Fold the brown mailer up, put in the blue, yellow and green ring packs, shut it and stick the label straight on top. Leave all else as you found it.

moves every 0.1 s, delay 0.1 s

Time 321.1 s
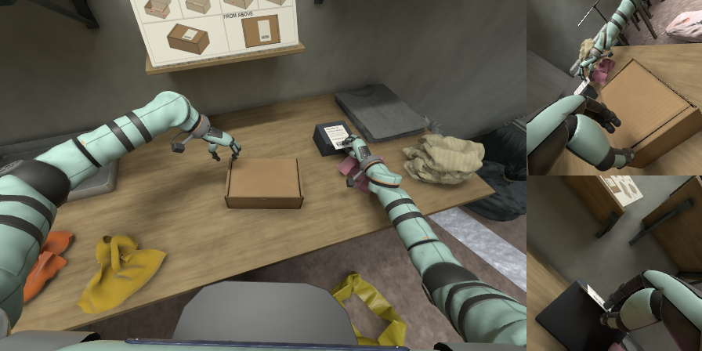C554 R570639383484567573485426565006t512531605i518549606m503550605e586612265 L468623356500600500401500487033t513484604i518438605m503438605e399575298 E501551

R500488500t501507497i499492497m500498499
R500486500t502507497m500497499
R500483499t501506498
R500479499
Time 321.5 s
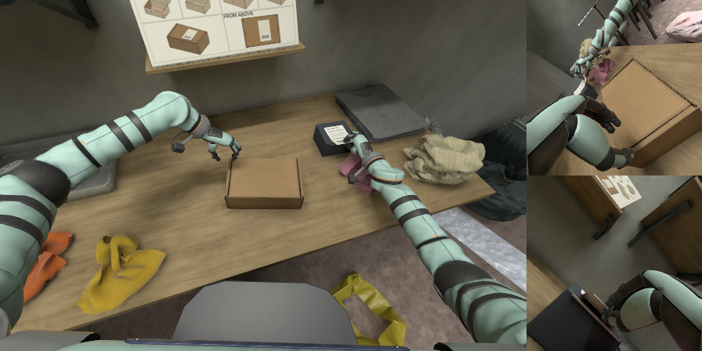C554 R570634383484567572485426565000t513535604i518546605m503548604e591610265 L468623355500600500401500487033t513484604i518438605m503438605e399575298 E501551

R500476498
R500473498i500496499
R500469498
R500467497
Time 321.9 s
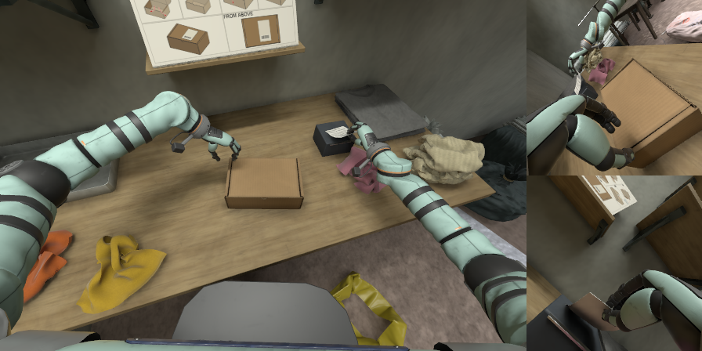C554 R570624383484567573485426565000t513536603i518545605m503548604e601602267 L468623356500600500401500487033t513484604i518438605m503438605e399575298 E501551

R500466496e525469506
R501467495e521470506
R500479497e511482504
Rm500498499e502494503
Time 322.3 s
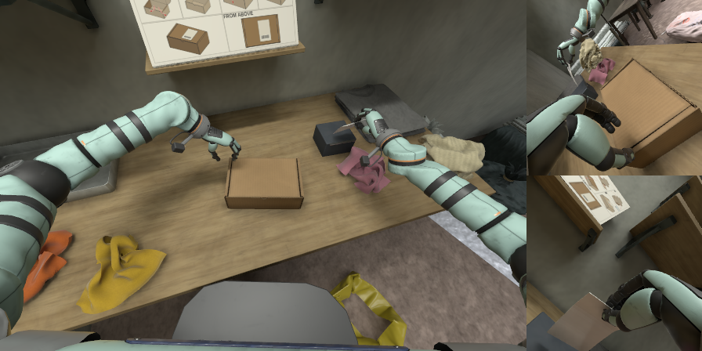C554 R570610382484567573485426565000t513536603i518545605m503548604e612588269 L468623356500600500401500487033t513484604i518438605m503438605e399575298 E501551

R499498499
hold
R496498497500501501500
R480497487498504504500
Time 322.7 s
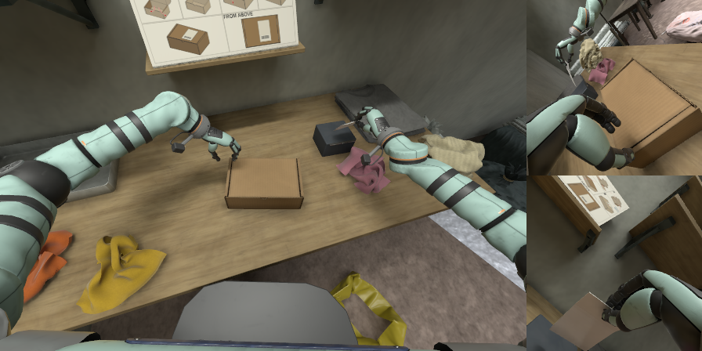C554 R570610382484567572485426565000t513536603i518545605m503547604e612588269 L468623355500600500401500487033t513484604i518438605m503438605e399575298 E501551

R463496476496506506500
R455496471495507506500
R453497472495508506500e484518503
R452499474495508505500e477523506
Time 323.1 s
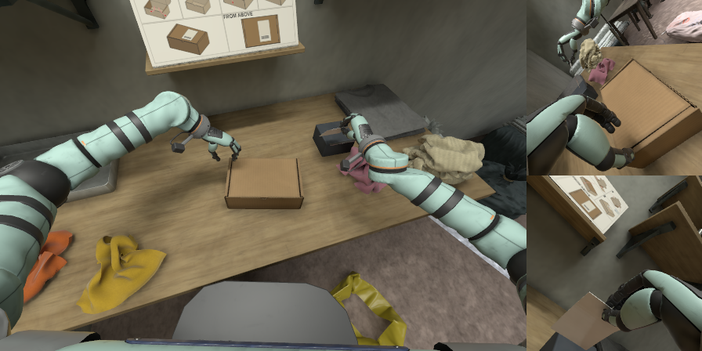C554 R554609372485570570498429570000t513536603i518545605m503547604e611591268 L468623356500600500401500487033t513484604i518438605m503438605e399575298 E501551

R452500476496507503500e469527507
R452501478497506500500e463529506
R452501478498506499500e458528505
R454501476502505498500e458526501
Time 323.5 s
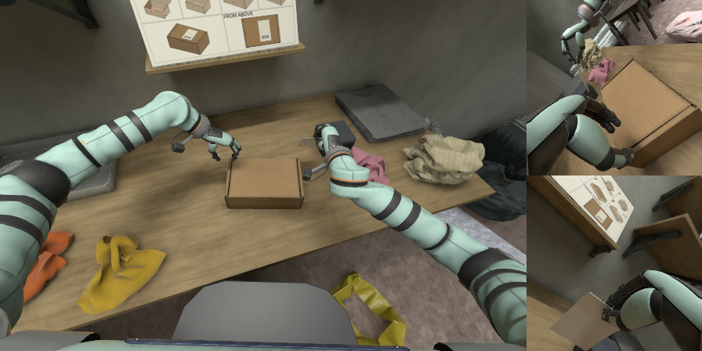C554 R533610361489573567508433574000t513536603i518545605m503547604e598602270 L468623356500600500401500487033t513484604i518438605m503438605e399575298 E501551

R457500475506504496500e461523496
R462499474511504495500e466520493
R465499473514503494500e471516492
R467500473515502494500e475512492
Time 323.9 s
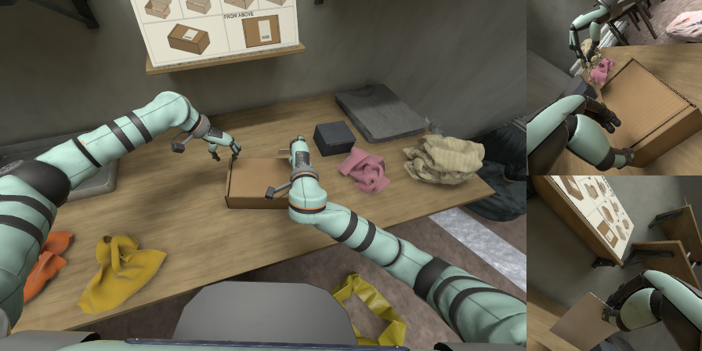C554 R516610351498565576509425565000t513536603i518545605m503547604e581613268 L468623356500600500401500487033t513484604i518438605m503438605e400575298 E501551

R469501475516502494500e477509493
R477508480513501495500t501503499m500497499e483507494
R485515485509500497500e490505495
R493520491506500498500
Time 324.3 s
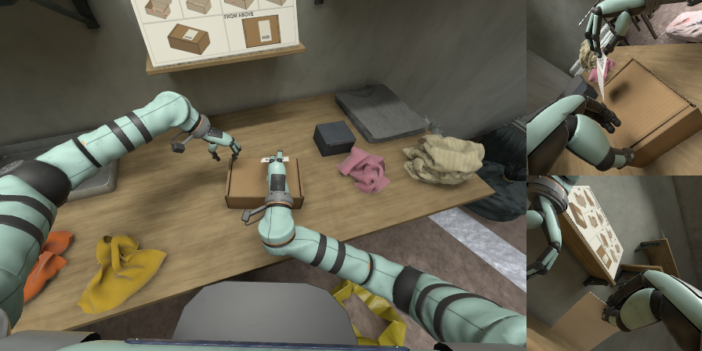C554 R504612341505548587504412548000t513536604i518545605m503547604e571617265 L468623356500600500401500487033t513484604i518438605m503438605e400575298 E501551

R498523496504499499500 L504499499
R501521498 L521503501
R502516499 L539506503
R502512498498500501500 L547507504
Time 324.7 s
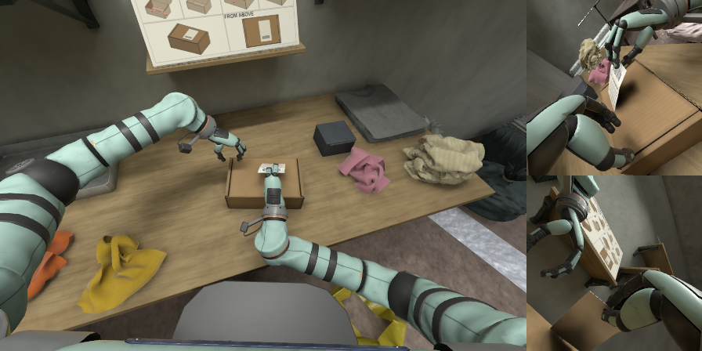C554 R503621340505543590502410543000t513535604i518545605m503546604e570619263 L475624356500600500401500487033t513484604i518438605m503438605e403576300 E501551

R501512496496501501500 L548508504
R500511494495501501500 L548508503
R500511493495501500500 L545508503
R500510494494501500500 L533508502
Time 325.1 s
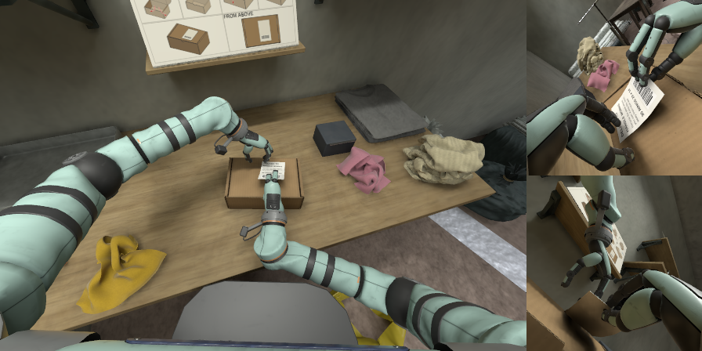C554 R502627338506549587504413548000t513535604i518545605m503546604e568620260 L495629358500600499401500487033t513484604i518438605m503438605e419578305 E501551

R500510495493501501500 L519509500
R500509496492501501500e499501499 L507510499
R500506498492501500500 L501509499
R500503499 L500507499
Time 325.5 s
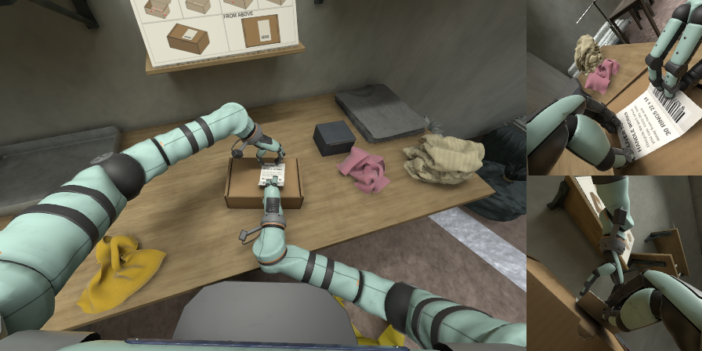C554 R502632336507558581505418558000t513535604i518545605m503546604e567621258 L502633359500600500401500487033t513484604i518438605m503438605e428580307 E501551

L500505499
hold
hold
Lt500500501m500499501
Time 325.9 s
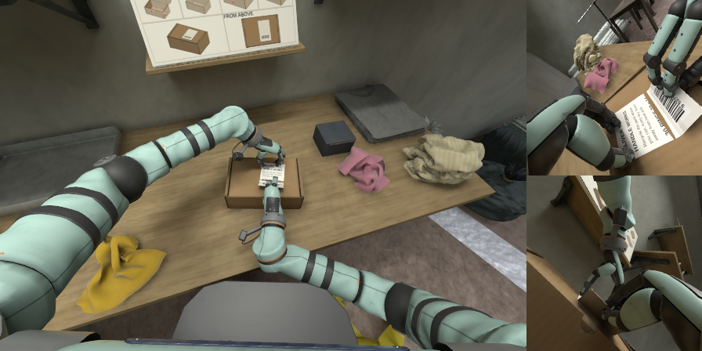C554 R503633337507560580505420560000t513535604i518545605m503545604e567621258 L502635359501600500401501487033t513484604i518438605m503439605e429582306 E501551

Rt500504499 Lm500498501
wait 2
R500497499i500497499
Rt500501500i500499500m500500499
R500496499t500499500i500501500m500501500 Lm500498501
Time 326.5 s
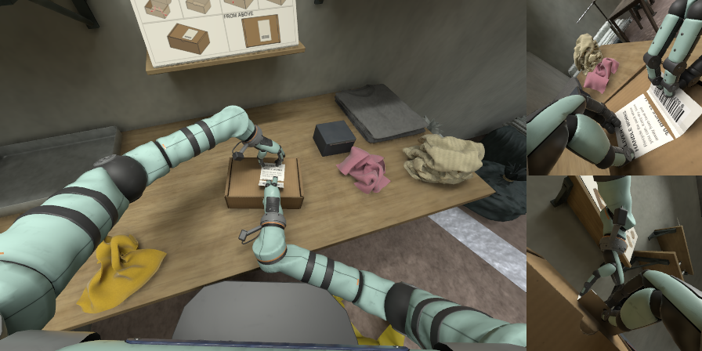C554 R503633337507560580505420560000t513535604i518545605m503545604e567621258 L502635359500600500401500487033t513483605i518438605m503438605e429581307 E501551

R500496499i500501500m500502500
R500496499t500498500i500503500m500503501 Lm500497501
R500496498t500498499i500503500m500503500 Lt500501500
R500496497499499500500t500494499i500507500m500506500
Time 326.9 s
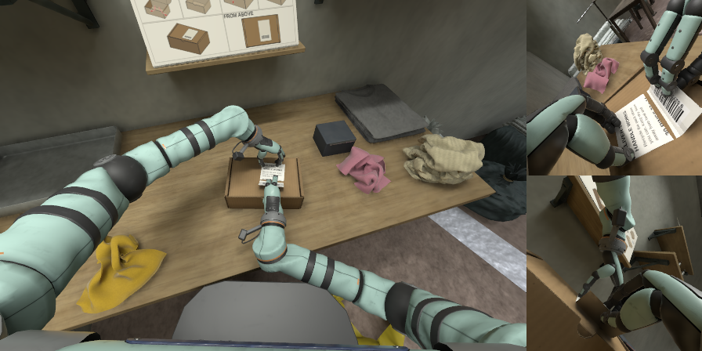C554 R503632337507560580505420560002t513532605i518546605m503547604e567621258 L502635359500600500401500487033t513483605i518438605m504438605e429581306 E501551

R500496495497498501500t500493499i500507500m500506501
R499496492494497501500t500493499
R499496489492496500500 L499502499
R499495487490495500500m500501501
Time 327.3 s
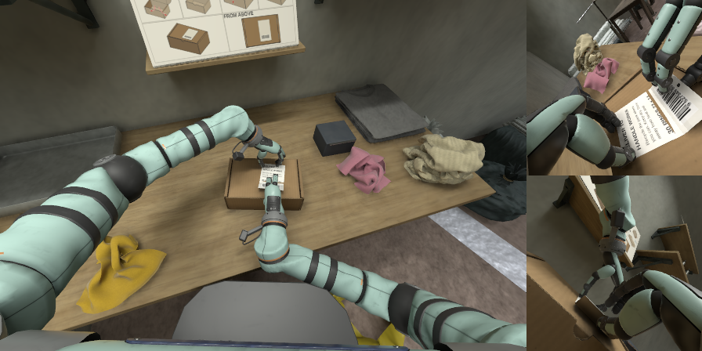C554 R503632335505564577504423564017t513524604i518553605m503553604e569621257 L502635359500600500401500487034t514484605i518438605m504437605e429581306 E501551

R499494485489496501500 Lt497500499
R500492483487498501500t499500500 Lm499499500
R500490484486500500500 Lt496500499
R499494491491500500500t499502501 Lt497500500
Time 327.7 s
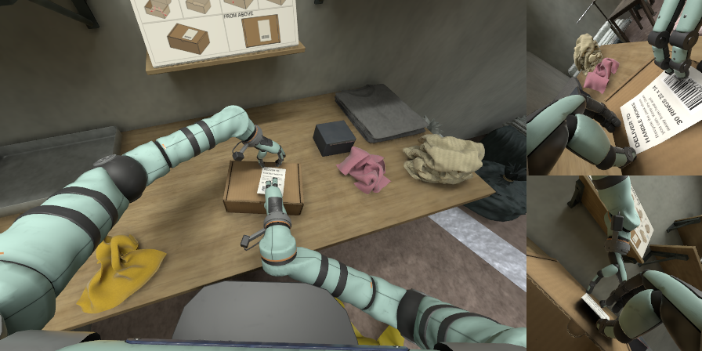C554 R502630329500576566501434576019t513522604i518554605m503554605e571622254 L502635359500600500401500487034t514484604i518438605m504437605e429581307 E501551

R499498497 Lt499498500i500501500m500501500
R500499499499500500500t500502500e501499503 L499502500t501493500i500504500m500502500
Lt501489498i500507499m500504499
R500499500 Lt501488498i500508499
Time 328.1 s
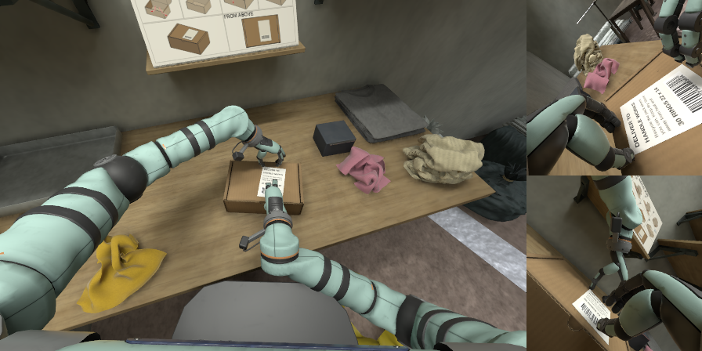C554 R502629327500581559501441581018t512524605i518554605m503554605e570622253 L502635360501600500401501487034t513484604i518438605m503437605e429582307 E501551

Lt501491499i500506499
Lt500495499i500501500
Lt500498500i500497501m500499501
R502499500 Lt499504501i500493501m500497501
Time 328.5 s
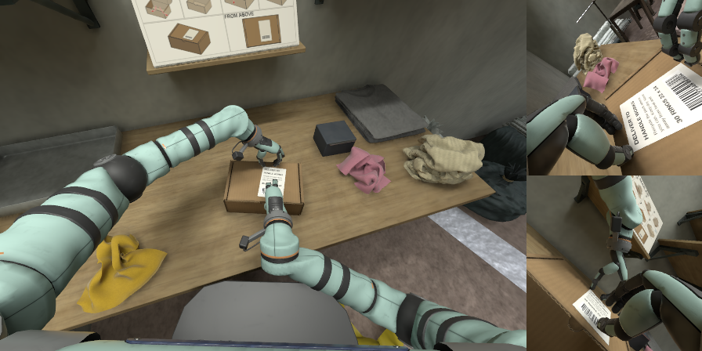C554 R502629327500581559501441581017t513524604i518554605m503554605e570622253 L502635360500600500401500487026t513480604i518444604m503440604e430581307 E501551

Lt499504501i500493501
Lt499504501i500492501
Lt499504501i500494501
hold
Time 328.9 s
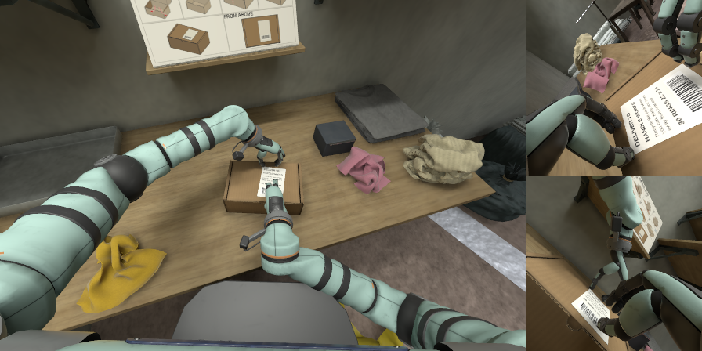C554 R502629327500581559501441581017t513524604i518554605m503554605e570622253 L502635360500600500401500487031t513483604i518440605m503438605e429581307 E501551

R509497499 L499499499i500495500
R525494498498500500500 L499494499
R536491497497501500500 L501491495500502500500i500498500
R539490496497501500500e531492492 L504491488500506500500t500500499i500502500
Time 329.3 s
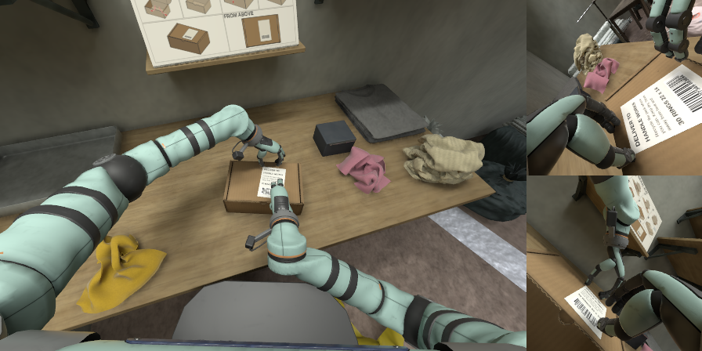C554 R508628326500582558501442582017t513524604i518554605m503554605e574621251 L502634359500600500401500487037t512485605i518435605m503438605e429581307 E501551

R539491496497501500500e532490494 L505495483500508500500t500498499i500503500
R539491497497501500500e531489492 L506499482500508500500i500503500
R538491498498501500500e531487491 L504502487500507500500
R538490498498502499500e531484491 L501505493
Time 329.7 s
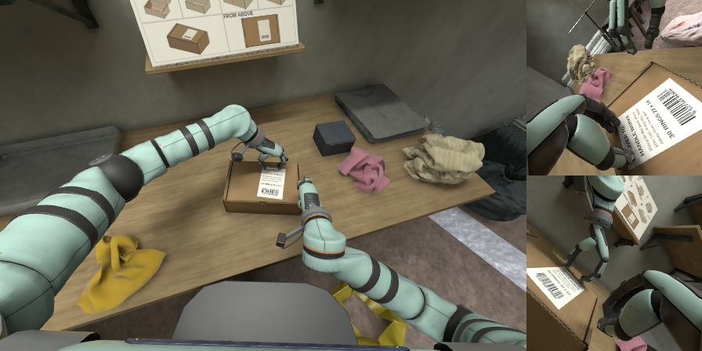C554 R525624325500584554502446584017t513524604i518554605m503554605e588617247 L504632353500600500400500497035t512484604i518437605m503438605e427581306 E501551

R538490497497502499500e531482491 L500507497
R538491497497501500500 L500506499
R539491497497501500500 L499503499
R539491497497501500500 L499502499
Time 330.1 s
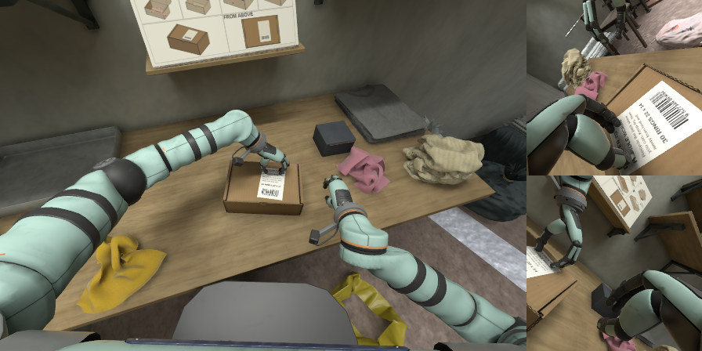C554 R542621324501587550503450587017t513524604i518554605m503554605e603609243 L505635352500600500400500501034t512484604i518438605m503438605e428583306 E501551

R529493498498501500500e524478493 L499499499
R513496499 L499493499
L498490495
L496492487
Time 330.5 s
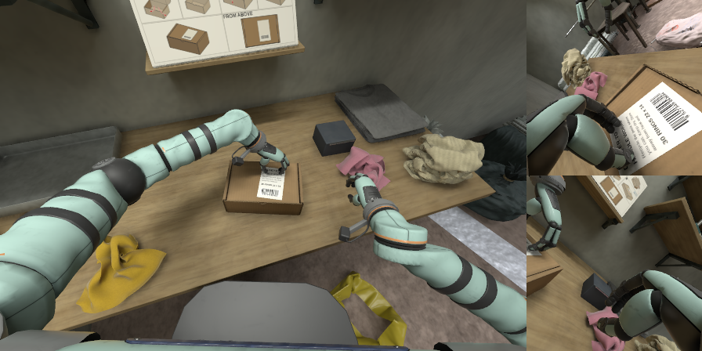C554 R554618324501588547504453588017t513524604i518554605m503554605e613600239 L504633352500600500400500500034t512484604i518438605m503438605e426582306 E501551

L496495481
L496497479
L497501484
L499506492
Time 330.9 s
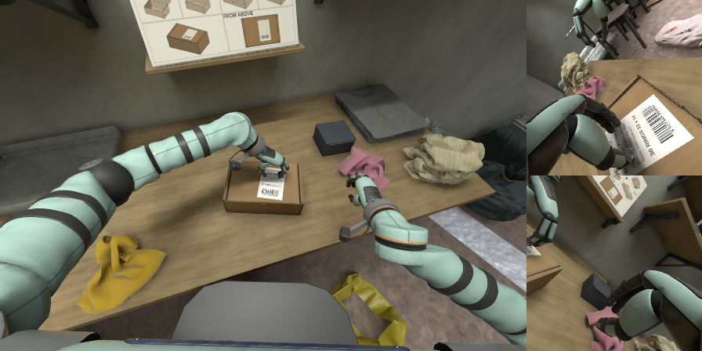C554 R554618323502588547504453588017t513524604i518554605m503554605e613600239 L503632345500600501400500500034t512484604i518438605m503438605e422583305 E501551

L499507497
L499506499
L500503499
L499501499
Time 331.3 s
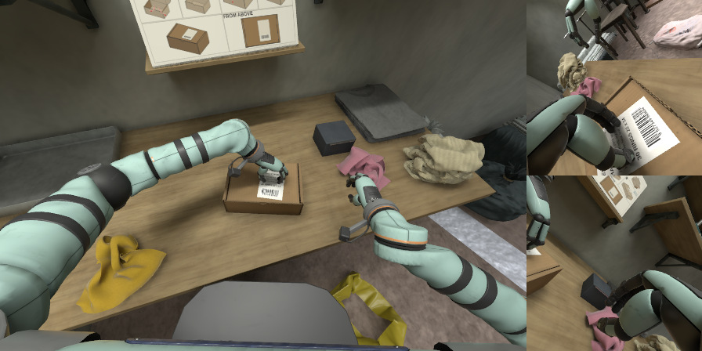C554 R554618324502588547504453588017t513524604i518554605m503554605e613601239 L503635343500600500400500500034t512484604i518438605m503438605e421584303 E501551

L499498499
L499492498
L499489493
L497492484
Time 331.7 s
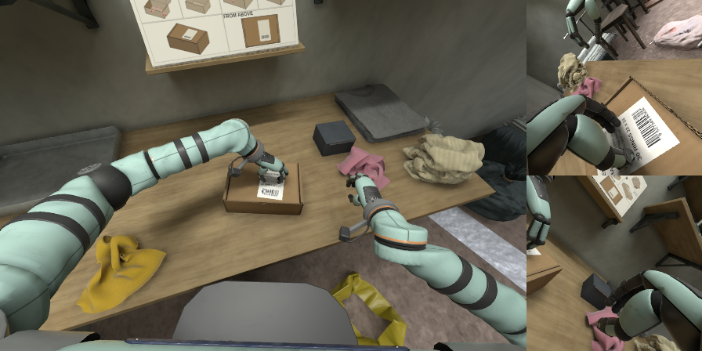C554 R554618324502588547504453588017t513524604i518554605m503554605e613601239 L503634343500600500400500500034t512484604i518438605m503438605e421584304 E501551

L496495478
L496498477
L497502483
L498506492
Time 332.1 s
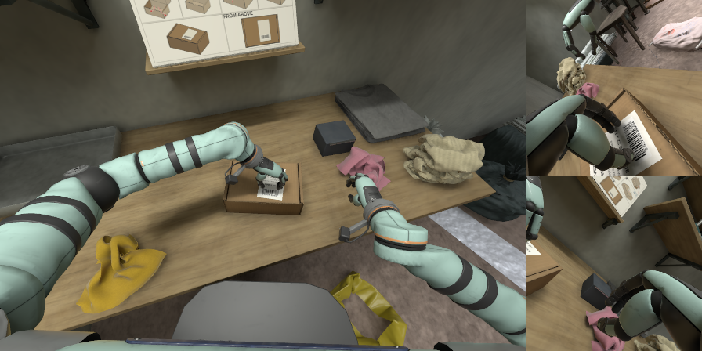C554 R554618323502588547504453588017t513524604i518554605m503554605e613601239 L502632335500600501400500500034t512484604i518438605m503437605e415584302 E501551

L499508497
L500507499
L500504499
hold
